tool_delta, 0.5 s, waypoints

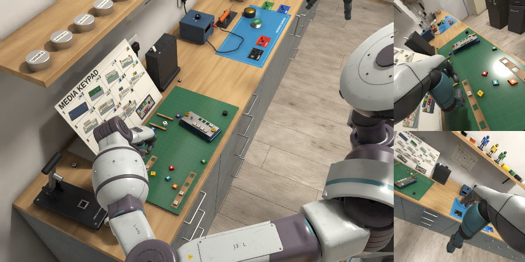R 486 691 1160, 0 100 0, -86 0 51, 119, tips 21 -14 152, 30 130 154, 6 130 155. L -179 1031 747, -2 100 -5, -44 -5 -90, 10, tips 25 -37 133, 26 -80 135, 8 -54 93. Camera 1097, 1 77 64, 100 -1 0

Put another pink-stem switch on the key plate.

R500501501500500500500t500500500i500500500 L492513530500499498501t500500501i500500500m500500500
